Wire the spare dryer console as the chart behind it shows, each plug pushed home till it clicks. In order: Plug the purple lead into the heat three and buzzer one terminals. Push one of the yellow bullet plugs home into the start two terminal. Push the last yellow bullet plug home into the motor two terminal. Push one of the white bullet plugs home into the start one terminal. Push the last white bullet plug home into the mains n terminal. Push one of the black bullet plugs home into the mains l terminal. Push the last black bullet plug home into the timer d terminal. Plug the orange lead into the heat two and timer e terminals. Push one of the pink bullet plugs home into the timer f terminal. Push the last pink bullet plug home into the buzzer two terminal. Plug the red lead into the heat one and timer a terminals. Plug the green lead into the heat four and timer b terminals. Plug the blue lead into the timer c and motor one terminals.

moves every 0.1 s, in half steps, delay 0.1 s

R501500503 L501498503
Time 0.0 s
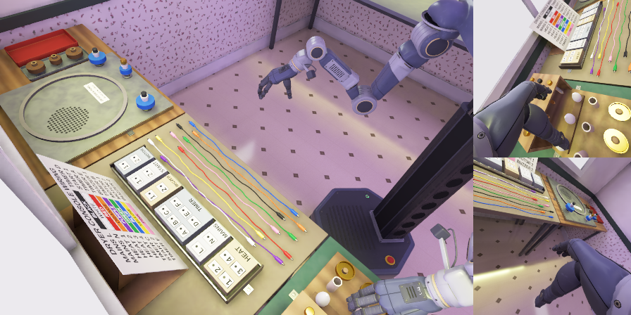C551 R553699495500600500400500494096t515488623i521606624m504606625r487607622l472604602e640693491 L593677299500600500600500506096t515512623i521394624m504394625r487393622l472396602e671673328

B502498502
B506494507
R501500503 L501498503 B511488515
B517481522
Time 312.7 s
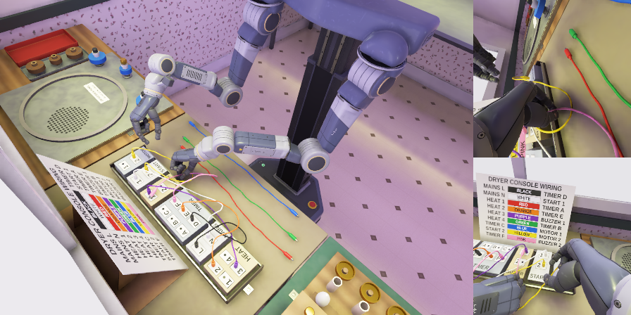C551 R445690422528587459418500443010t515529624i515566626m506543574r490540566l478539560e506692490 L468722409474588461584500445000t515458625i516446626m506457575r490460566l479461559e577691414

L507468509t501497499
L508454507503500499500t501493497i501509497m500500498r500500499l500499499
L503446499508494497500t501488495i502513495m500500497r500500497l501500497
L497444490511488494500i502513495m500500497
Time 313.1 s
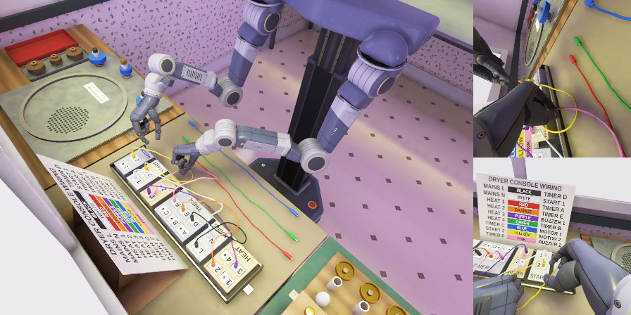C551 R445690422528587459418500443010t515529624i515566626m506543574r490540566l478539560e506692490 L470715411475589461584500445000t515457625i516448626m506457574r490460566l479461559e577690414

L494442487514484491500m500500497r500500497l501500497
L493442484516482491500t502487495m500500497r500500497l501500497
L493444484516482491500m500500497
L495444485518482492500m500500497r500500497l500500498
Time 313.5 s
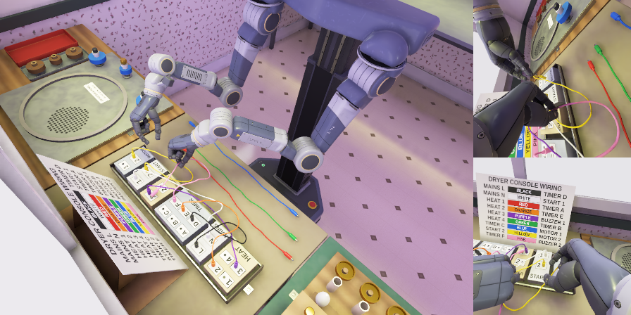C551 R445690422528587459418500443010t515529624i515566626m506543574r490540566l478539560e506692490 L469703409484594469589500455000t514457625i517448625m506457570r490460562l479461556e569685411

L496442488518482492500m500500497r500500497l500500498
L499442487518482492500m500500497
L503442488517482494500m500500497r500499498l500499498
L504442491519482495500m500500497
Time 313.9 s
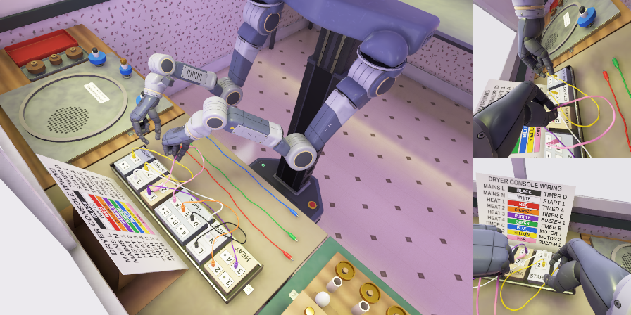C551 R445690422528587459418500443010t515529624i515566626m506543574r490540566l478539560e506692490 L468691406494598481595500468000t514457624i517448625m506457567r491460559l479461553e561678408

L506442491519482495500m500499498
L507444492519482497500m500499498r499499499l500499499
L509448493519482497500
L509452493519482497500m500499499r499499499l500499499
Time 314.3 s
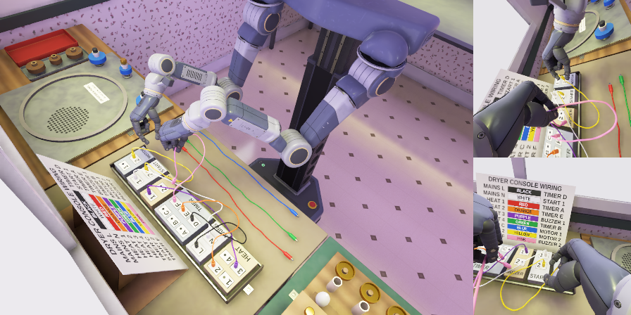C551 R445690422528587459418500443010t515529624i515566626m506543574r490540566l478539560e506692490 L469678404499600495598500482000t514457624i517448625m506456564r490459557l479460552e556673406

L507460494519484497500r500499499l500499499
L506468496518484499500r500498499
L504478495515486500500
L503488497509492499500
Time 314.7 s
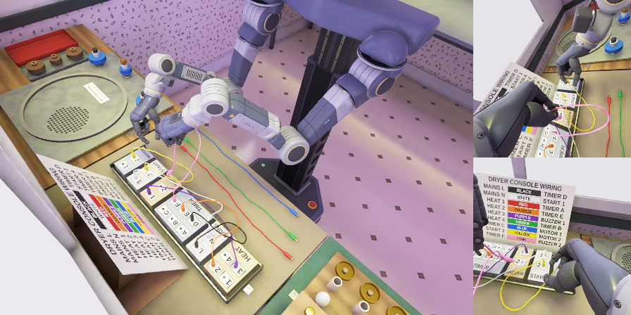C551 R445690422528587459418500443010t515529624i515566626m506543574r490540566l478539560e506692490 L470669404501600509600500495000t514457624i517448625m506455563r490458556l478458551e553668405

L503494499504496501500
hold
L504498501500500500500
hold
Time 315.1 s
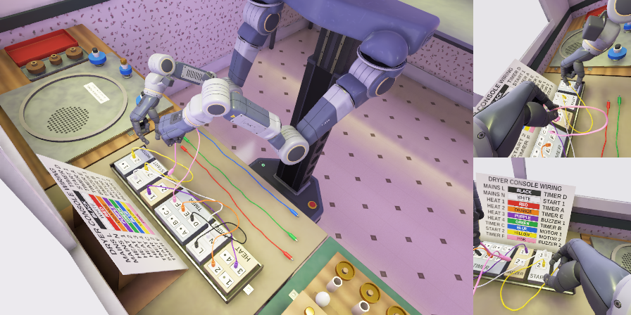C551 R445690422528587459418500443010t515529624i515566626m506543574r490540566l478539560e506692490 L470668403500599514600500499000t514457624i517448625m506455563r490457556l478458550e553668405

hold
hold
hold
hold
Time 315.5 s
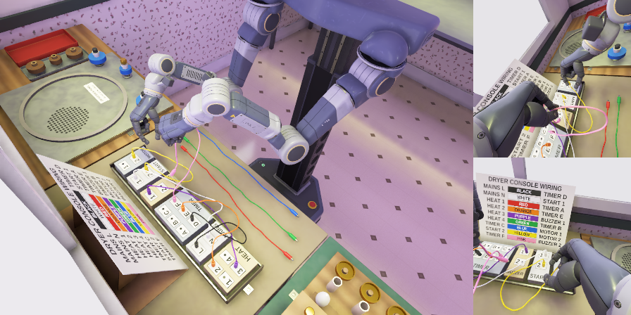C551 R445690422528587459418500443010t515529624i515566626m506543574r490540566l478539560e506692490 L470668404500599514600500499000t514457624i517448625m506455563r490457556l478458550e552668405

hold
hold
hold
hold
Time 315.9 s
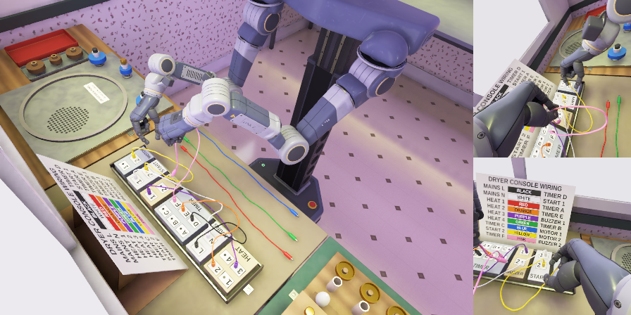C551 R445690422528587459418500443010t515529624i515566626m506543574r490540566l478539560e506692490 L470668403500599514600500499000t514457624i517448625m506455563r490457556l478458550e552668405

hold
hold
R505496493502492501500t500498500i500501500
R506496485503484503500
